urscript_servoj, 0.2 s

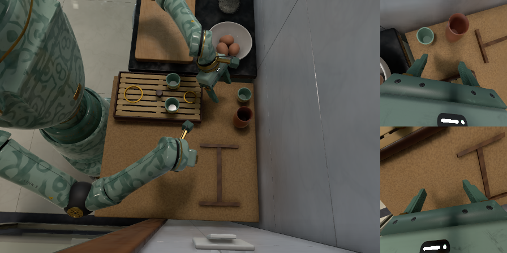R joints 59 20 -36 91 107 -141 5, 551 -144 98, 5 19 -98, 100 2 5, 90. L joints 74 27 -65 88 75 -89 60, 641 114 102, 47 -17 -87, -35 -94 0, 76. Torso joints 266. Base. Camera 585 -301 914, -2 31 -95, 98 22 4
servoj([1.0280, 0.3528, -0.6298, 1.5871, 1.8668, -2.4614, 0.0947]) # right
rq_move(47) # right
servoj([1.2882, 0.4785, -1.1342, 1.5333, 1.3142, -1.5517, 1.0399]) # left
rq_move(80) # left
set_torso([0.266])
set_base([0.000, 0.000, 0.0000])

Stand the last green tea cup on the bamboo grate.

servoj([1.0282, 0.3525, -0.6295, 1.5859, 1.8672, -2.4613, 0.0939]) # right
servoj([1.3193, 0.4108, -1.1021, 1.2439, 1.3552, -1.4585, 0.7759]) # left
set_base([0.000, 0.000, 0.0001])
